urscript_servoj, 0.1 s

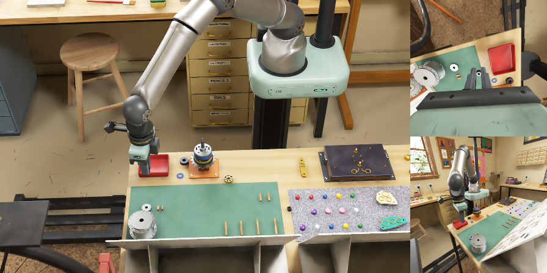R joints 48 48 5 78 -5 54 -122, 483 -437 82, 0 0 -100, -99 17 0, 11. Torso joints 532. Base. Camera 1534 -255 1266, -70 -1 -71, 2 100 -3
servoj([0.8330, 0.8403, 0.0885, 1.3615, -0.0842, 0.9389, -2.1259])
rq_move(230)
set_torso([0.532])
set_base([0.000, 0.000, 0.0000])

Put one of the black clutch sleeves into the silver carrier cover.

servoj([0.8319, 0.7147, 0.1111, 1.5003, -0.0864, 0.9348, -2.1480])
rq_move(237)
